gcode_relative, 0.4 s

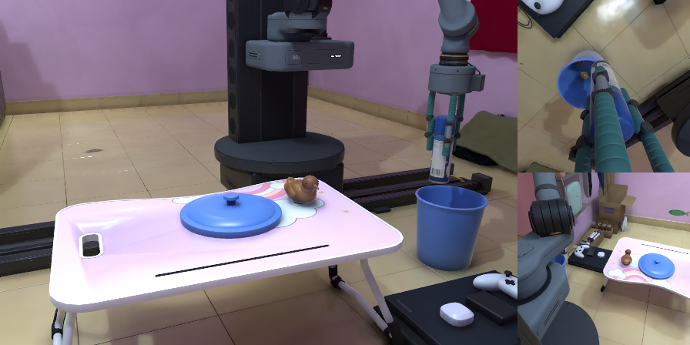R 524 201 346, 0 0 -100, 0 -100 0, 46. Camera 1390 -655 641, -88 37 -31, 38 92 0

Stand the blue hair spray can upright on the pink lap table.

G91 G1 X32.4 Y-84.4 Z27.2 A0.0 B0.0 C0.0 S37.4
